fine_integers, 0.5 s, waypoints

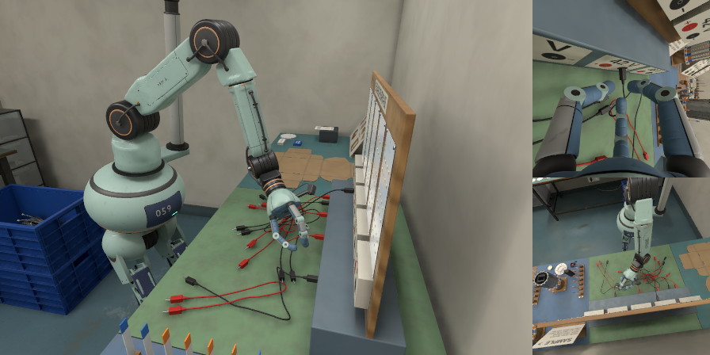R 568 26 96, 72 -39 -57, -17 -90 40, 22, tips 0 -19 147, 17 9 146, -16 9 146. Base. Camera 860 -543 556, -52 75 -40, 82 57 -1
56839,2635,9619,24451,141,11194,2191,0,-1889,14656,1652,934,14640,-1647,949,14643,0,0,0

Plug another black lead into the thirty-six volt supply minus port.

54464,4850,5362,23294,-5969,8140,2265,0,-1882,14656,1683,951,14653,-1706,971,14678,-3,-2,0
